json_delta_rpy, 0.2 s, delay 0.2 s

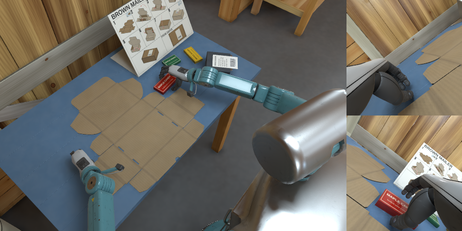R 695 -272 850, 42 13 -90, 91 -1 42, 59, tips 15 10 125, 21 84 126, 4 85 125. L 684 220 839, 41 -15 -90, -91 1 -42, 12, tips 16 -34 124, 21 -61 125, 4 -62 125. Base. Camera 151 387 1823, 35 -45 -82, -77 -64 3

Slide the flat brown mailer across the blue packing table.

{"right": {"position": {"x": -12.5, "y": 2.0, "z": 0.0}, "grip": 0.63, "thumb": {"thumb_x": 0.9, "thumb_y": -0.4, "thumb_z": 0.0}}, "left": {"position": {"x": -12.8, "y": 2.0, "z": 0.4}, "grip": 0.15}}
